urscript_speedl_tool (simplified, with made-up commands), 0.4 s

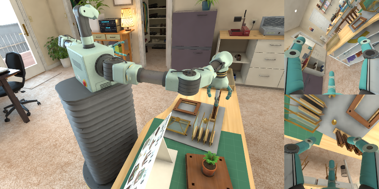R 402 538 773, 9 100 1, 49 -5 87, 92, tips 0 -54 146, 47 27 147, -46 27 147. L -205 406 1400, 95 13 -28, -31 36 -88, 142, tips 0 82 147, 71 -41 147, -71 -41 147. Base. Camera 740, -4 52 85, 100 7 0

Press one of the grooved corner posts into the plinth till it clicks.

right: speedl(in_tool([0.007, 0.041, 0.013, 0.06, 0.09, -0.01]), a=5)
right: rq_move(89)
right: set_thumb([0.000, 0.000, 0.000])
right: set_index([0.000, 0.000, 0.000])
right: set_middle([0.000, 0.000, 0.000])
left: speedl(in_tool([0.000, -0.001, -0.001, 0.00, 0.00, 0.00]), a=5)
left: rq_move(0)
left: set_thumb([0.000, 0.000, 0.000])
left: set_index([0.000, 0.000, 0.000])
left: set_middle([0.000, 0.000, 0.000])
set_base([0.000, 0.000, 0.000])
